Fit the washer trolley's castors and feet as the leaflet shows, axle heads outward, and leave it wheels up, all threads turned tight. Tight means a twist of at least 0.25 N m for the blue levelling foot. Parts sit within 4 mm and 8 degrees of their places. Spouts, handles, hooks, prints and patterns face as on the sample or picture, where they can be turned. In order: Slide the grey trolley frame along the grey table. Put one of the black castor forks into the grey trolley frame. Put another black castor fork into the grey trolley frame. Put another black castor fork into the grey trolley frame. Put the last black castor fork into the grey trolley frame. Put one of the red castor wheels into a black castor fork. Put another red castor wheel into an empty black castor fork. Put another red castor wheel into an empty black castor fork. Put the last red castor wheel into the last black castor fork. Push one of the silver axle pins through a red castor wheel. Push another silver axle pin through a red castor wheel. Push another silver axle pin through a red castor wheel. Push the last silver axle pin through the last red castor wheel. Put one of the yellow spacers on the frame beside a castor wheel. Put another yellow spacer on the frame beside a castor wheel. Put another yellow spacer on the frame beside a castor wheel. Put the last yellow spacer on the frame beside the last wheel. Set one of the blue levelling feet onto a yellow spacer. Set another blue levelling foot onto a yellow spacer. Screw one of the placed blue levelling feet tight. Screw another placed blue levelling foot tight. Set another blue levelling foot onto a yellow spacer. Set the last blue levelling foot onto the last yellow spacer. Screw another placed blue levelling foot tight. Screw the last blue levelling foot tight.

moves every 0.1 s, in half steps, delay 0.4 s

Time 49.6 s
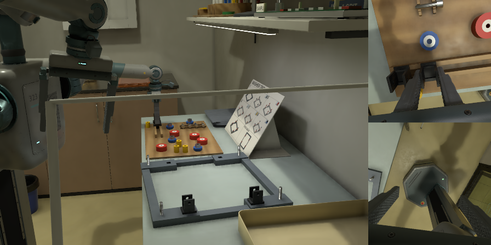C518 R436564441480598503409482464128e396480375 L461639700500600500512500401033e381561672

L503414488
L512392475e508494501
L536402441e526494502
L557430407500498500500e542496502
L574464378e560496502
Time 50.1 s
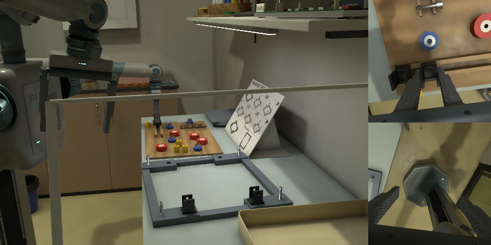C518 R436564441480598503409482464128e396480375 L461636701500600500512500401033e381560672

L581484369500496500500
L581494365
L583498363
L581498363498498500500
L581498363
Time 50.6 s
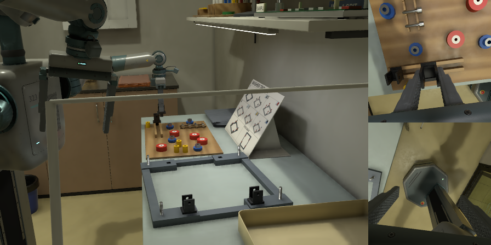C518 R436564441480598503409482464128e395480375 L469619687500600501513501401033e386559672

L583496365498496500500
L583496365
L583498365
L581498365500498498500
L581498363500498498500e619484451
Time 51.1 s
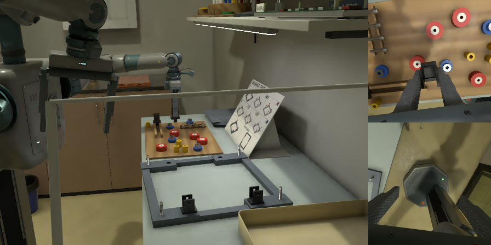C518 R436564441480598503409482464128e395480375 L488619658499600501515501401033e405556671

L581496363500496498500
L583496365
L583496365
L583498365498498498500
L579504367
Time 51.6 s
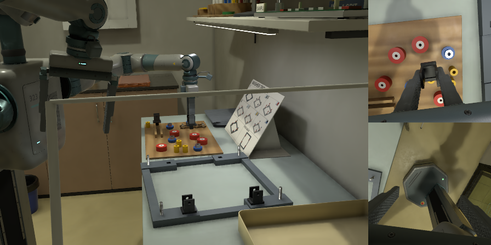C518 R436564441480598503409482464128e395480375 L507619629499600500517501401033e430554664

L569526384
L555550407500498500500
L534562443e549520452
L515558471e525518474
L503536492
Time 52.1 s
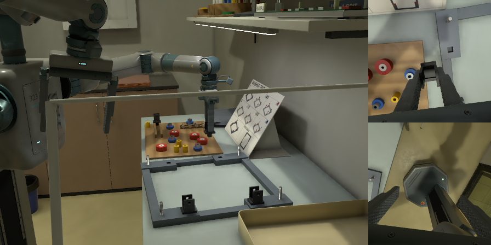C518 R436564441480598503409482464128e395480375 L524619603500600500519500402033e456552649

hold
hold
hold
L498498500
hold
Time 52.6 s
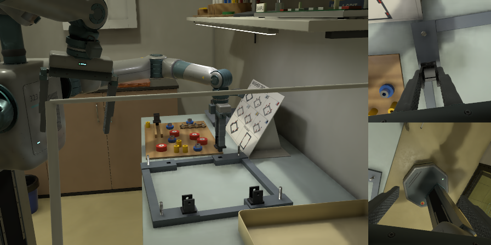C518 R436564440480598503409482464128e395480375 L534629587499600500520500402033e467555639

hold
hold
L496498502
hold
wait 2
L498508498
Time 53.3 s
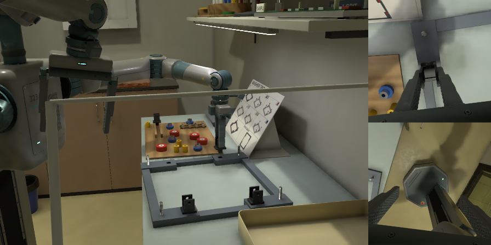C518 R436564440480598503409482464128e395480375 L534631588499600500520500402033e467556639

L498520498
L498528500
L498528500
L498522500
L500516500
L500508500
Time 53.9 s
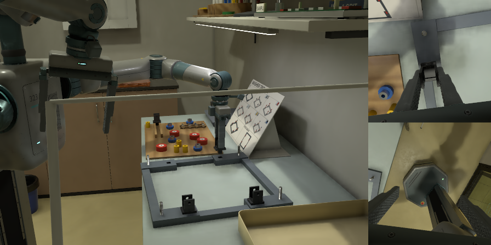C518 R436564440480598503409482464128e395480375 L534632588499600500520500402033e467556640

hold
hold
hold
L496508500
L496520500
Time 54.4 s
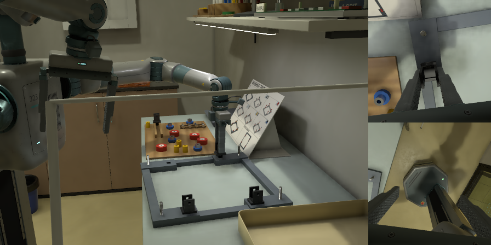C518 R436564440480598504409482464128e395480375 L534637588500600500520500402033e467558639

L496530500
L498532500
L498532500
L496538502
L496540502
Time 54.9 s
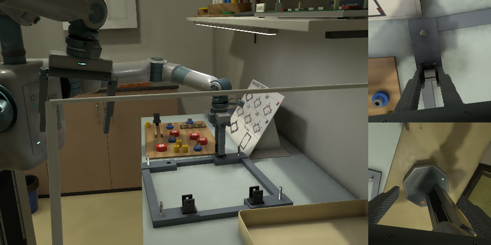C518 R436564440480598504409482464128e395480375 L534640588500600500520500402033e467559639

hold
hold
L496540502
hold
L496538502
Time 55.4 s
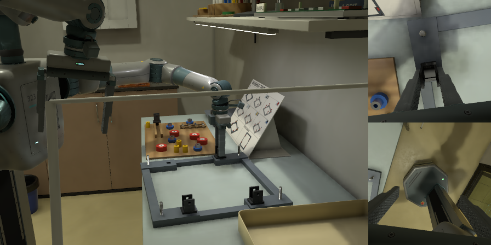C518 R435564440480598504409483463128e396480375 L534641588500600500520500402033e468560638

L496528502
L496516502
L496504502
L496496502
L496494502
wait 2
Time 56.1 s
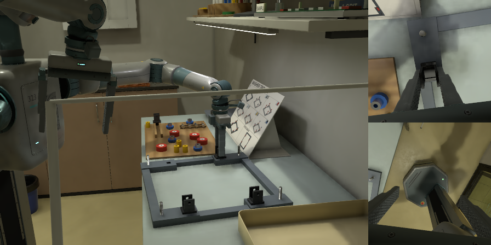C518 R436564440480598504409483464128e396480375 L534641588500600500520500402033e468560639

hold
hold
L496494500500500500512
hold
L498494500
hold
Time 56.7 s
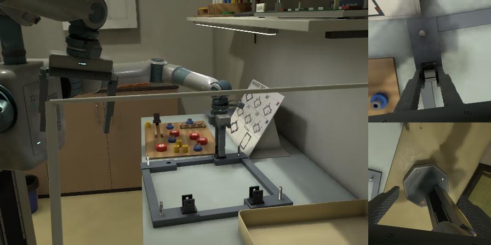C518 R436564440480598503409482464128e395480375 L534641588500600500520500402033e467560639

L500494498
L498478498
L498452500
L493420509e495466510
Re506498501 L484400523e482456518
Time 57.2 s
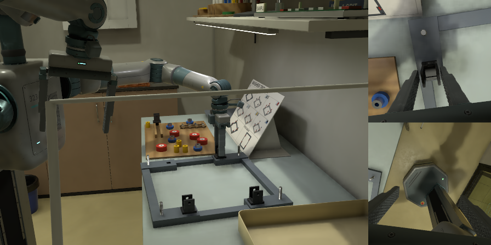C518 R436564441480598503409483463128e395480375 L534640588500600500520500402045e467560639

L464412559
L443440593
L428470622500502500500
L423486631
L421496633
